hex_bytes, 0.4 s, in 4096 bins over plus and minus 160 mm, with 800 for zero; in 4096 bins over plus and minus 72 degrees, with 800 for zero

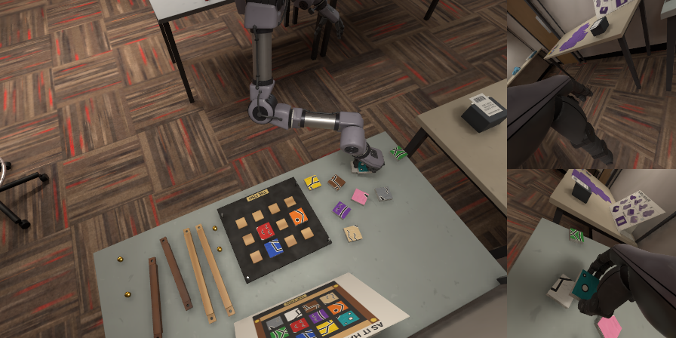R 389 959 545, -1 100 1, 100 1 1, 47, tips 15 16 124, 23 78 126, 5 78 125, -12 42 56, -28 39 52. L 334 910 1284, 0 100 0, -97 0 25, 96, tips 15 12 123, 26 -105 124, 5 -106 125, -16 -106 122, -40 -102 103. Base. Camera 1031, -4 87 49, 100 5 0

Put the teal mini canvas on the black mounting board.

4D05278067FD805C4CA98800800800800800800800800800800800800800800800800800800800800800000800800800800800800800800800800800800800800800800800800
